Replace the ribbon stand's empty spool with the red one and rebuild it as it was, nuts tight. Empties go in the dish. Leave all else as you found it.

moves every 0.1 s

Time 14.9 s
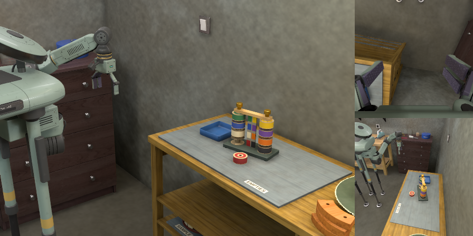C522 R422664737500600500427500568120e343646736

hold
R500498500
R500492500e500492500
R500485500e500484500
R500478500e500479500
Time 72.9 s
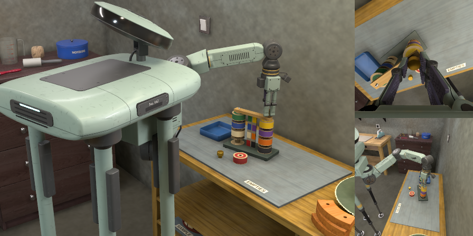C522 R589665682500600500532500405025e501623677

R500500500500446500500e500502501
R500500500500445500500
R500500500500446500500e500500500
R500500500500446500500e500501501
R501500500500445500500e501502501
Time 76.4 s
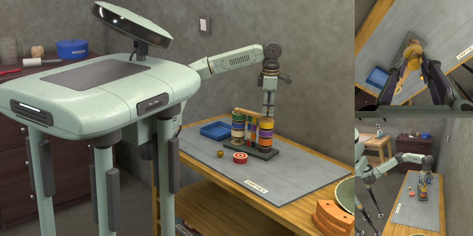C522 R589665682500600500485500401034e504633681

R500500500500500500486
hold
hold
hold
hold
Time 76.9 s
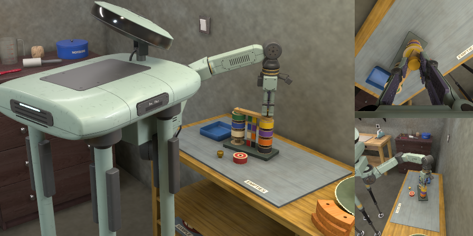C522 R589665682500600500485500401025e504633681

hold
R500500500500497500494
R500500500500479500500
R500500500500460500500
R500500500500452500500
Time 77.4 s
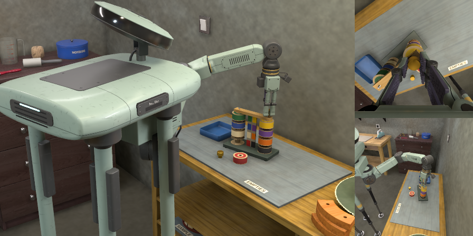C522 R589665682500600500525500403025e504632680

R500500500500450500500
R500500500500450500500
R500500500500451500500
R500500500500451500500
R500500500500450500500
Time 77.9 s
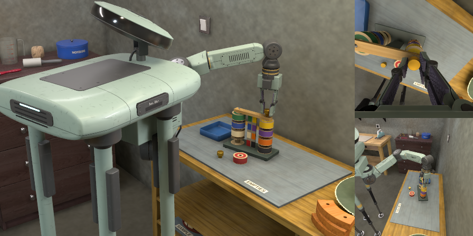C522 R589665682500600500594500465025e502625678

R500500500500451500500
R500500500500450500500e500499500
R500500500500450500500
R500500500500450500500e501501500
R500500500500450500500e501503501
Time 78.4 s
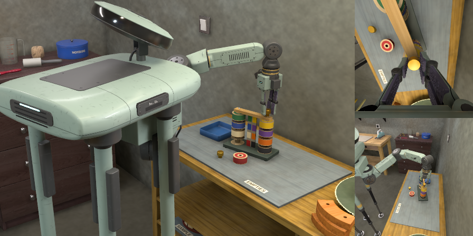C522 R589665682500600500583500555025e501623677

R500500500500449500500
R500500500500451500500
R500500500500454500500
R500499500500471500500
R500497500
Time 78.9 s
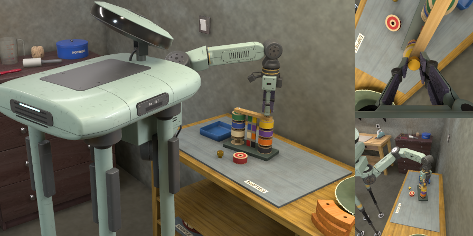C522 R589665682500600500525500597025e501619675

hold
hold
hold
R501494500
R501489498500501500500
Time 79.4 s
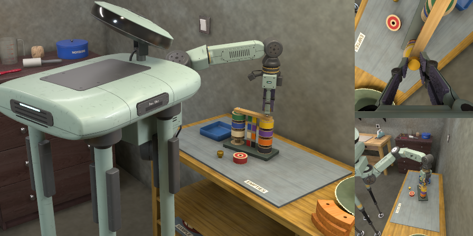C522 R590663682500600500525500597025e501618675

R499490490500504500500
R497496481500507500500
R493507471500512500500e492503503
R489518463500517500500
R486528461499519500500
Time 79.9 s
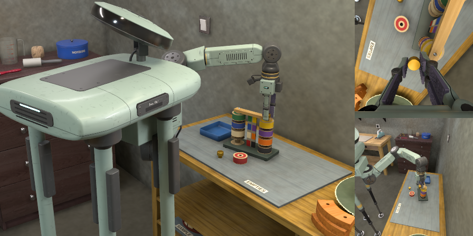C522 R586666668500600501546499589025e498618675

R485535464499520501500e492527516
R486541468499521501500e496535519
R488544474499520500500e496529514
R488547479500520500500e495526511
R489549484500519500500
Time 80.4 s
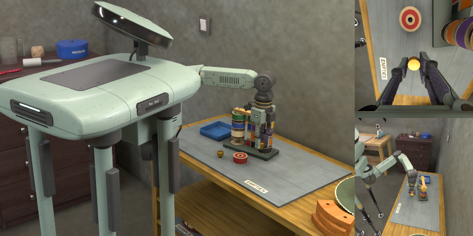C522 R579690653500600501576499565025e494633682

R493546490499515500500
R495542494499511500500
R497530497500506500500e500507502
R499520499e501501500
R500512500
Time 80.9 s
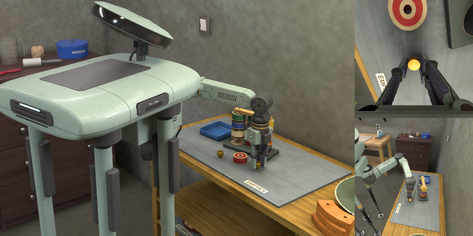C522 R577708650500600500584500554025e494640685

R500508500
hold
hold
R500500500
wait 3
R500500500500500500513
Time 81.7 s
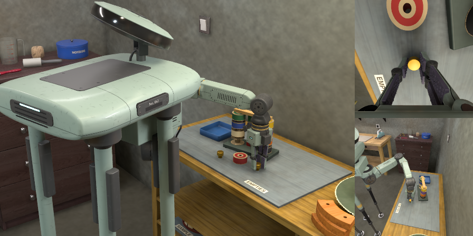C522 R577709650500600500584500554025e494641685

hold
hold
hold
hold
hold
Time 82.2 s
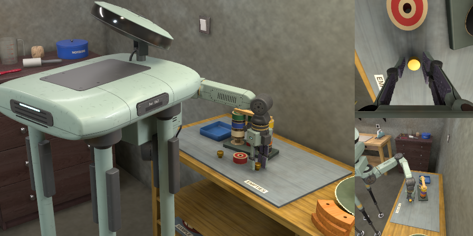C522 R577709650500600500584500554038e494641685

R500498500500500500504
R500494500
R499485501
R499472502
R499462505500499500500
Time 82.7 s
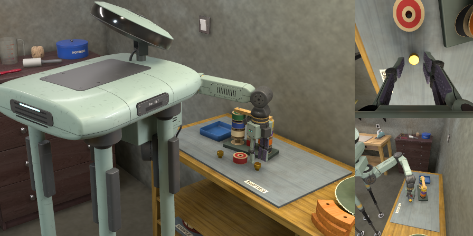C522 R577699651500600500584500554042e493638684

R498455510500497500500
R496453516500495500500
R495455522500494500500e489485495
R495458528500494501500
R494462534500493501500
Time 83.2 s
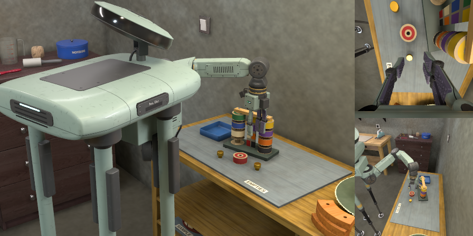C522 R574674663500600500578500562042e487628681

R494466539500493500500
R495472542500494500500
R498477545500493500500
R502483545501493500500
R506489539501494501500
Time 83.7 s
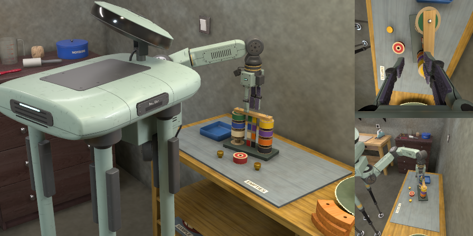C522 R573661686500600499569500572042e485624679

R509495529501494501500
R509499518501495500500
R507500509501496500500
R505500503
hold
